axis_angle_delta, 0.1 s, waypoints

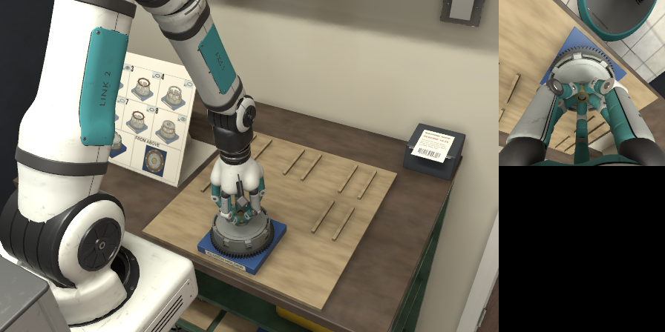R 442 0 102, 0 0 -100, 28 96 0, 18, tips 0 -17 147, 18 -6 146, 10 14 146, -10 13 146, -16 -5 145. Base. Camera -191 -444 845, 65 43 -63, 51 -86 -5

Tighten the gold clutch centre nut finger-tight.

position: 0.0 0.0 -0.2; rotation: -0.01 0.01 -1.00 26.0; gripper: 0.3; thumb: 0.0 1.5 -0.8; index: -1.7 0.5 -1.0; middle: -1.0 -1.5 -0.9; ring: 1.0 -1.3 -0.9; little: 1.6 0.5 -0.8
base: 0.0 0.0 0.0
